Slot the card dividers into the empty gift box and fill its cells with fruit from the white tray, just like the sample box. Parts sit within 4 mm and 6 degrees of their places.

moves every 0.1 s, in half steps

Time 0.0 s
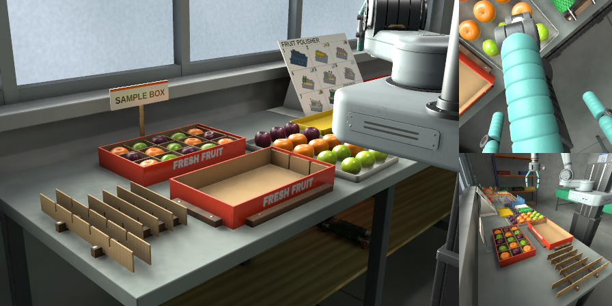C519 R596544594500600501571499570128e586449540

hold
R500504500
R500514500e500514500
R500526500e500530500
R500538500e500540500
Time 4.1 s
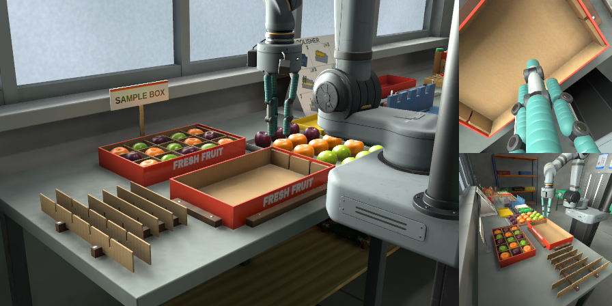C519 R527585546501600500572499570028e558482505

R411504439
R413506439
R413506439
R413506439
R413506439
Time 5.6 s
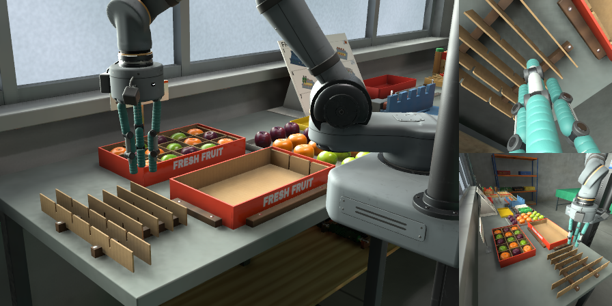C519 R457589498501600500572499570028e511495489

R411508439
R413514441
R419524444
R432540455
R449550470
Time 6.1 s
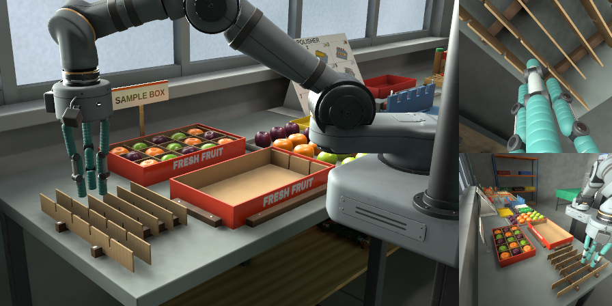C519 R434597482501600500572499570028e493511481

R471550484
R486540495
R496520500500502502500
hold
hold
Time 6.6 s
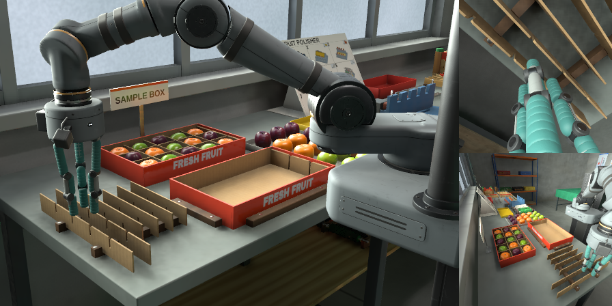C519 R431603480500600500572500569028e489517480

hold
hold
R498500502
hold
R500500502
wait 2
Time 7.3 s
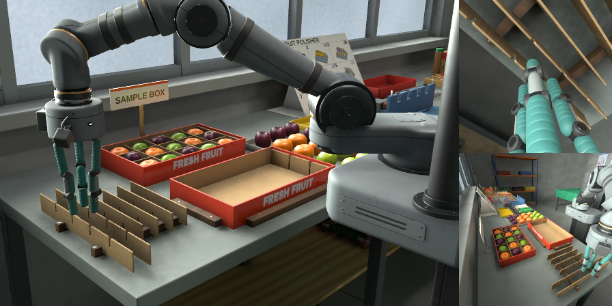C519 R431603480500600500572500569028e489517480

R496522498
R494542496
R494546496
R498536500
R500520500
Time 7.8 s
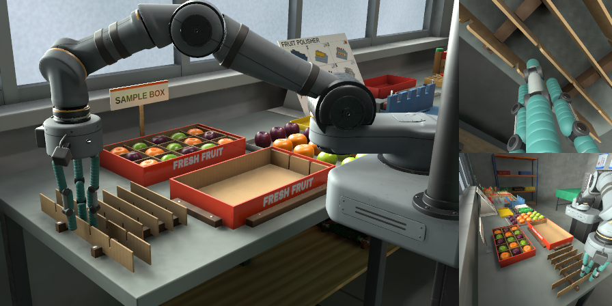C519 R430612480501600500572499569028e487521480

R500506500
hold
R500500500500500500480
hold
hold
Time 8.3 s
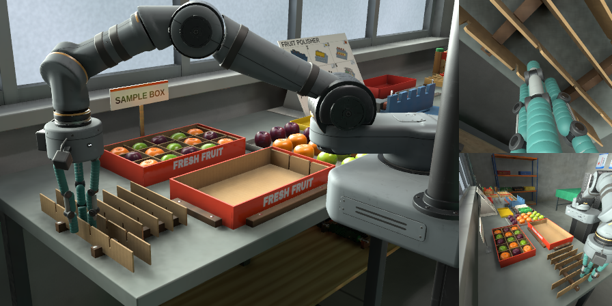C519 R430613480500600500572500569020e486522480

hold
hold
hold
R500494500
R500474500
